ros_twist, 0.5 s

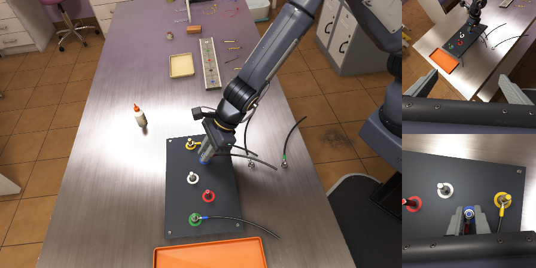R 544 -477 37, 50 -18 -85, -35 -94 -1, 19. L 404 6 308, 28 -75 -60, -93 -6 -36, 110. Camera 764 -116 654, -33 -54 -78, -77 63 -11

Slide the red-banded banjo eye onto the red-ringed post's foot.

right_twist: {linear: {x: 0.030, y: 0.044, z: 0.074}, angular: {x: 0.00, y: 0.00, z: 0.00}}
right_gripper: {position: 0.000}
left_twist: {linear: {x: 0.000, y: 0.000, z: 0.000}, angular: {x: 0.00, y: 0.00, z: 0.00}}
left_gripper: {position: 0.110}
